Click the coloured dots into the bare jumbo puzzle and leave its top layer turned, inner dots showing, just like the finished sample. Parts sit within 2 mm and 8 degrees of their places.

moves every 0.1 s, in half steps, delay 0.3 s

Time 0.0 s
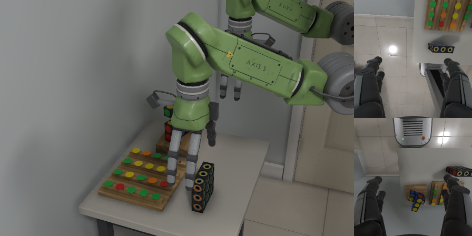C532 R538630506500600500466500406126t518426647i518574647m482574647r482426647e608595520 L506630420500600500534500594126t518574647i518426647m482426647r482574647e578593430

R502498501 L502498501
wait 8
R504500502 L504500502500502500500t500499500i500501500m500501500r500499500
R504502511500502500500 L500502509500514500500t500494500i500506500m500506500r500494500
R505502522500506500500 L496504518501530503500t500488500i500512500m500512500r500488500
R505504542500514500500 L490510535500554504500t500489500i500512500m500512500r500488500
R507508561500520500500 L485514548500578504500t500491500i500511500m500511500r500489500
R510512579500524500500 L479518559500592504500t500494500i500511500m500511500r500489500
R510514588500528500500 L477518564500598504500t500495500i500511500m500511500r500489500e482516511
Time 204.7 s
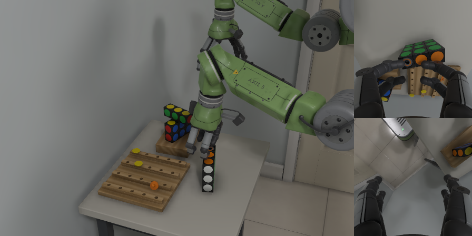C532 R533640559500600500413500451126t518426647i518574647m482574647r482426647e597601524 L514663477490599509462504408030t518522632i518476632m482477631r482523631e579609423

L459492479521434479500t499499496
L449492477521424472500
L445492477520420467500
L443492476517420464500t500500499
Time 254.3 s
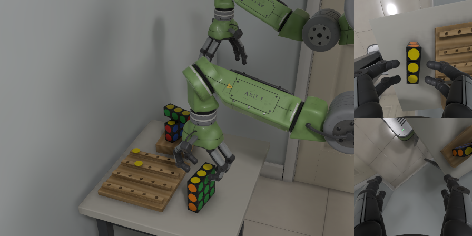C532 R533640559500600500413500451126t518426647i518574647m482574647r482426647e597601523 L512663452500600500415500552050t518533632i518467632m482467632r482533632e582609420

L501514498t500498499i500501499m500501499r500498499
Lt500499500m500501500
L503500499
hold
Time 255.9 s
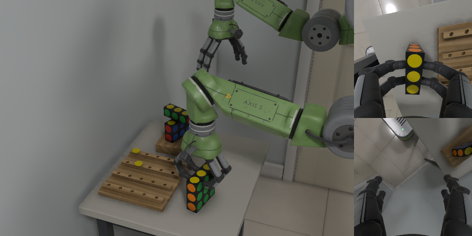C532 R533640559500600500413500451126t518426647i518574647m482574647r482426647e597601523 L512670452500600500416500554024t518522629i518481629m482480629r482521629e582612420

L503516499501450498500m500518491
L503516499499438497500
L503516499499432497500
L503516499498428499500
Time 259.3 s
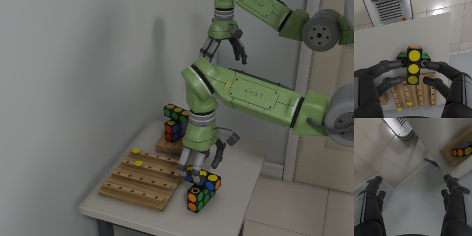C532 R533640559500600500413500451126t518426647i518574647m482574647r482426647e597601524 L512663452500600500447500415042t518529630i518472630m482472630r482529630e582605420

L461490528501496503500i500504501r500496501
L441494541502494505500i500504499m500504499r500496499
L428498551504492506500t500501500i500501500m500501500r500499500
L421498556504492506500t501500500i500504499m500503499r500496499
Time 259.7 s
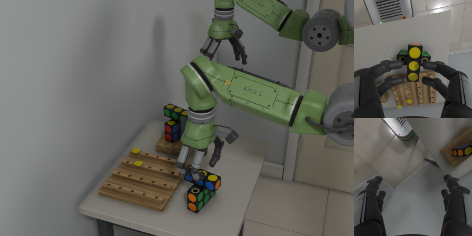C532 R533640559500600500413500451126t518426647i518574647m482574647r482426647e597601523 L510662453499600500448500415033t518524630i518475630m482475630r482526630e580605421

L421498556503490508500t500495497i500510496m500510496r500490496
L423498557505490509500t500499500i500501500m500501500r500499500
L423502557505492509500i500496502m500497502r500503502
L421516556505492509500t500502502
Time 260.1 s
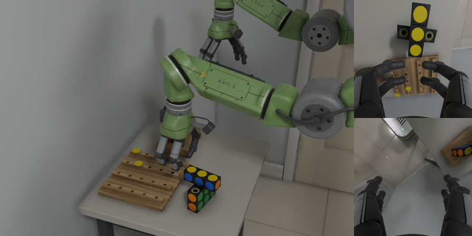C532 R532640559500600500413500451126t518426647i518574647m482574647r482426647e597601523 L495661463497600501452500412030t518524630i518478630m482478630r482523630e567604428

L424534555505490509500
L431550550506492507500i500499500r500501500
L444558540504494506500
L464554525504496506500
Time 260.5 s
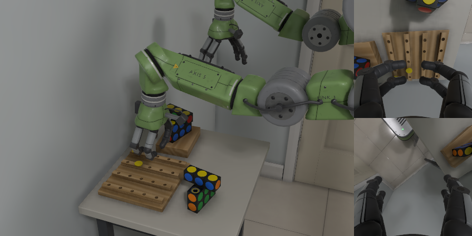C532 R533640559500600500413500451126t518426647i518574647m482574647r482426647e597601523 L478663474492600503458499409028t518523630i518478630m482479630r482522630e552603436

L483544512
L497530503
L501518498
hold
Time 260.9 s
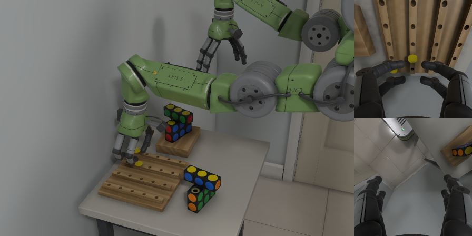C532 R532640559500600500413500451126t518426647i518574647m482574647r482426647e597601523 L466674483489599504462500407030t518523631i518477631m482478631r482523631e541603443

hold
hold
hold
hold
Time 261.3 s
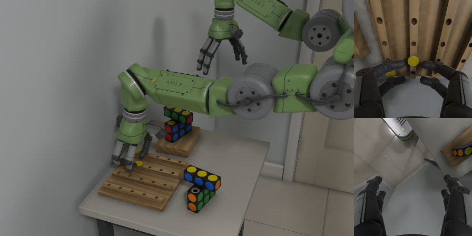C532 R533640559500600500413500451126t518426647i518574647m482574647r482426647e597601523 L465678484487599505462500407030t518523631i518477631m482478631r482523631e540604443

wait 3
L503504499t500494500i500505500m500505500r500495500
L504508500
Li500505500m500505500r500495500
Lt500498500i500505500m500505500r500495500
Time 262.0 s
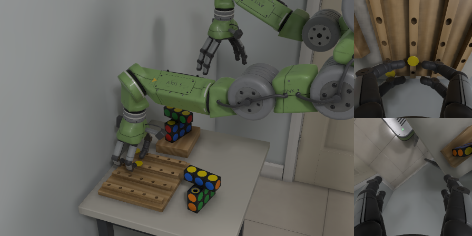C532 R533640559500600500413500451126t518426647i518574647m482574647r482426647e597601523 L465678483487599505462500407030t518523631i518477631m482478631r482523631e540604443

Lt500503500i500505500m500505500r500495500
Lt500502499i500501499m500501499r500499499
Lt500499499i500504498m500503498r500497498
Lt500497499
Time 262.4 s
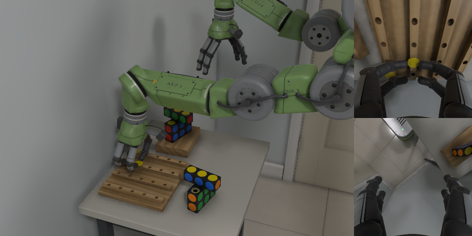C532 R533640559500600500413500451126t518426647i518574647m482574647r482426647e597601523 L465679484487599505462500407019t518517631i518483631m482483631r482517631e540604443

Lt500496499i500505498m500504498r500496498
Lt500496499i500506498m500504499
Lr500497499
L501498498t500496499r500498500
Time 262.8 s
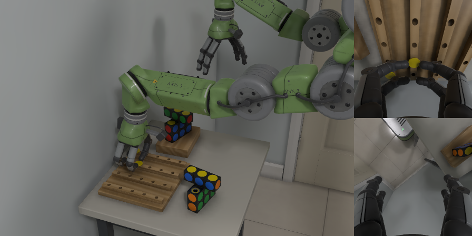C532 R533640559500600500413500451126t518426647i518574647m482574647r482426647e597601523 L465679484487599505462500407018t518519630i518484630m482487629r482514629e540604443

L501484498t500496498
L503464497
L509434495500508500500
L523416493498522499500t500495498i500507497m500501500r500499500
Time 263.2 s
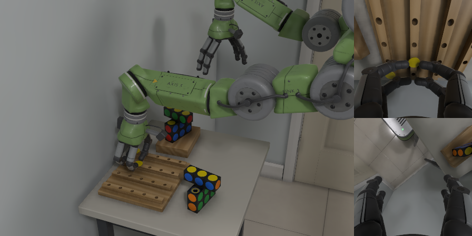C532 R533640559500600500413500451126t518426647i518574647m482574647r482426647e597601523 L465679484487599505462500407017t518518631i518485630m482490628r482510628e540604443

L548416482495546497500
L572432472493570497500
L589458464491586496500
L598480459492594494500
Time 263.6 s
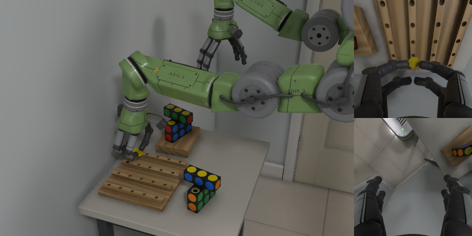C532 R532640559500600500413500451126t518426647i518574647m482574647r482426647e597601523 L467667483487599506456500410017t518518631i518485630m482491628r482510628e543602442

L603496457494598495500
L604500456496600494500
L606502452498600495500
L604504451500600496500
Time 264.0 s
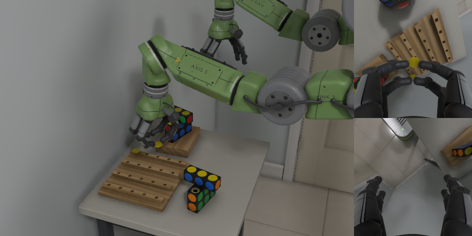C532 R533640559500600500413500451126t518426647i518574647m482574647r482426647e597601523 L484658477492600506415497448017t518517631i518485631m482491628r482509628e556603435

L597516452500592496500
L584530455501580494500
L559538468502554496500
L532536484502530496500
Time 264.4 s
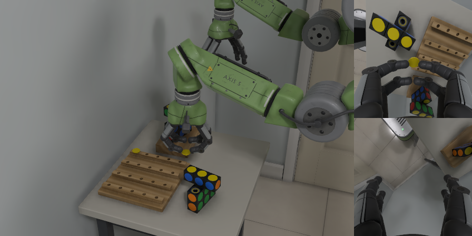C532 R533640559500600500413500451126t518426647i518574647m482574647r482426647e597601523 L506658468499600507401498516017t518517631i518485631m482491628r482509628e573607425

L514528493t500496497i500506497r500501500
L505518498t500498498i500504498m500498501r500503501
L503508499500500500500m500497501
hold
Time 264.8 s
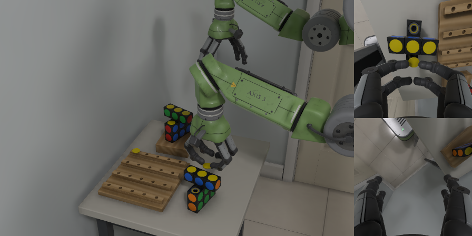C532 R533640559500600500413500451126t518426647i518574647m482574647r482426647e597601524 L519664462504600508416499554016t518517631i518485631m482491628r482509628e583611420

hold
hold
L501502498
L502508496
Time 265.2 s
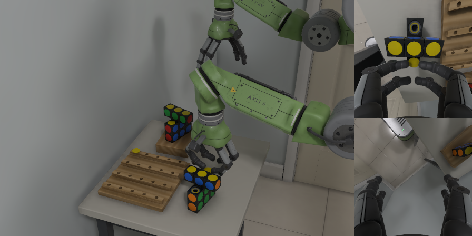C532 R533640559500600500413500451126t518426647i518574647m482574647r482426647e597601523 L519667462505600507417500555017t518518630i518485631m482489629r482511629e583612420

L502514496
L502518496
L502516496
L503510499
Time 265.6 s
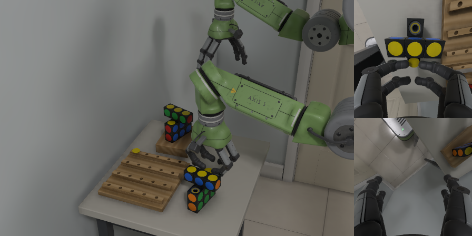C532 R533640559500600500413500451126t518426647i518574647m482574647r482426647e597601524 L519668461505600507417500555017t518518630i518485631m482489629r482512629e583612419

L503504499
L503502499
hold
hold
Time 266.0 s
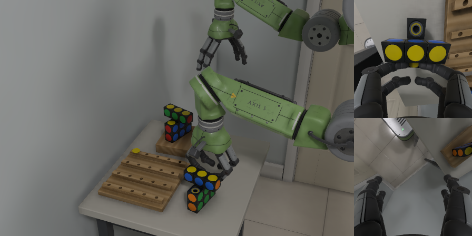C532 R533640559500600500413500451126t518426647i518574647m482574647r482426647e597601523 L519671461505600507417500555017t518518630i518485631m482488629r482512629e584613419

L501500498t500499499i500502499
L501502498t500499500i500501500
Lt500501500i500499500m500499500r500501500
Lt500502500i500498500m500498500r500502500
Lt500503500i500497500m500497500r500503500
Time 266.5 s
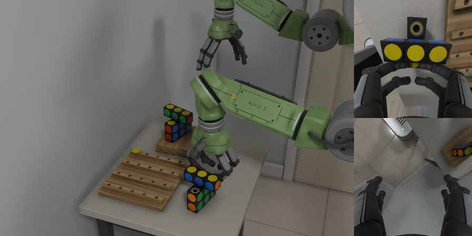C532 R533640559500600500413500451126t518426647i518574647m482574647r482426647e597601523 L519671461505600507417500555017t518518630i518485631m482488629r482512629e584613419

Lt500504500i500496500m500496500r500504500
L503498499t500505500i500493500m500491501r500508501
L502494501t500505501r500508501
L497492505501500503500t500501500m500494501r500506501
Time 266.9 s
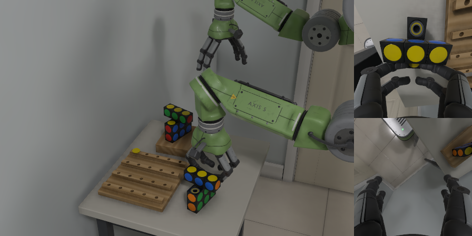C532 R533640559500600500413500451126t518426647i518574647m482574647r482426647e597601524 L519672461505600507417500555020t518519630i518484630m482487629r482513629e584613419

L492490512503500503500
L486492516504500506500
L485498517506500507500
L490510513m500499500
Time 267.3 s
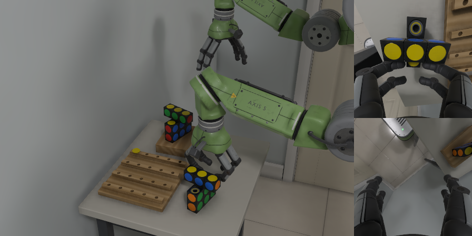C532 R533640559500600500413500451126t518426647i518574647m482574647r482426647e597601524 L519671461504600508417499555031t518524631i518477631m482479630r482521630e584613419

L498518504
L501522498
L503522499r500501501
L501520498i500499504
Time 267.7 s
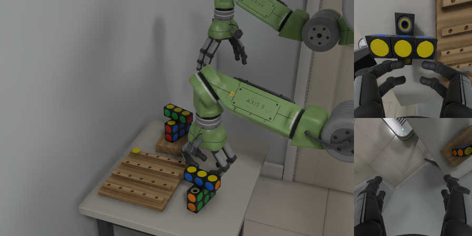C532 R533640559500600500413500451126t518426647i518574647m482574647r482426647e597601524 L516671465501599510417495555030t518523630i518477631m482478630r482522630e582614420

hold
Li500498507
Li500497508
L501514498503502499500i500497509
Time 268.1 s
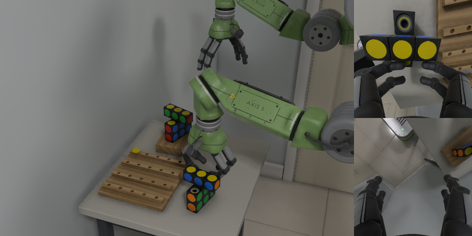C532 R533640559500600500413500451126t518426647i518574647m482574647r482426647e597601524 L516673465500600509417495555029t518523630i518478626m482477630r482523631e582615420

L501506498i500497509
L501496498i500496509
L499486502504498500500
L493478506503492499500i500495506
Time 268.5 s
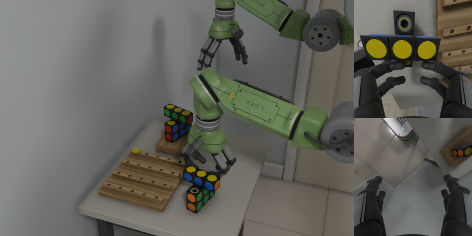C532 R533640559500600500413500451126t518426647i518574647m482574647r482426647e597601524 L516672465500600509417495555029t518523630i518478627m482477630r482523631e582615420

L475474521502474501500
L452474537500454500500i500500498
L433486550500432500500i500502495
L417494561500420500500i500503495
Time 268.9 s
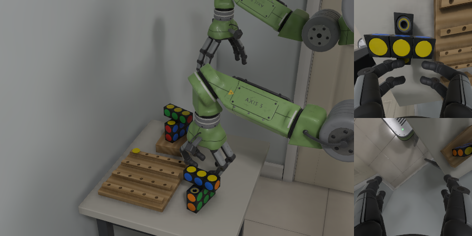C532 R532640559500600500413500451126t518426647i518574647m482574647r482426647e597601524 L515670465501600509416495553032t518523630i518475635m482477630r482523631e581614421

L411498565501414498500
L409496564503412499500
L409496559504412502500
L410498557503412503500
